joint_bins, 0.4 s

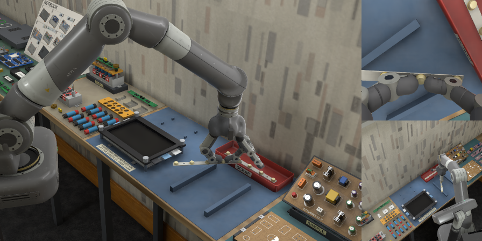R joints 1 39 2 88 -19 63 -6, 673 6 79, 0 0 -100, 99 -15 0, 6, tips 0 -17 158, 30 105 171, 0 13 160, -30 113 167. Torso joints 695. Base. Camera 222 -1080 899, 23 83 -50, 97 -25 3

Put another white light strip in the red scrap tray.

138 138 153 112 105 138 29 0 128 128 128 128 128 128 128 128 128 128 128 128 128 128 128 128
